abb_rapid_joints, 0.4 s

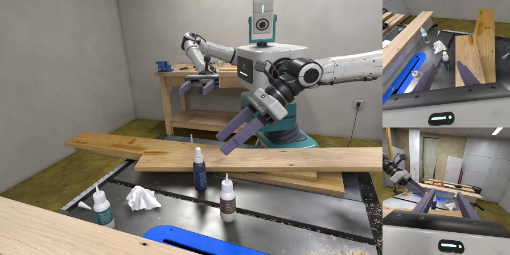R joints 113 7 -111 116 -19 -41 -49, 402 250 230, 38 93 0, 93 -38 1, 70. L joints 73 134 -68 133 -71 39 -6, 356 474 139, 76 -6 -64, -8 -100 0, 70. Torso joints 326. Camera 491 1056 424, -8 -93 -37, -99 12 -8
T_ROB_R: MoveAbsJ [112.9,7.1,-111.3,115.7,-19.2,-41.0,-49.5], vmax, fine, tool0;
T_ROB_R: g_MoveTo 69.6;
T_ROB_L: MoveAbsJ [73.2,134.0,-68.3,133.1,-70.8,39.0,-5.8], vmax, fine, tool0;
T_ROB_L: g_MoveTo 69.6;
Set_torso [326.0];

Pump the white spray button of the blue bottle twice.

T_ROB_L: MoveAbsJ [73.2,133.8,-68.2,132.8,-70.7,39.1,-5.9], vmax, fine, tool0;
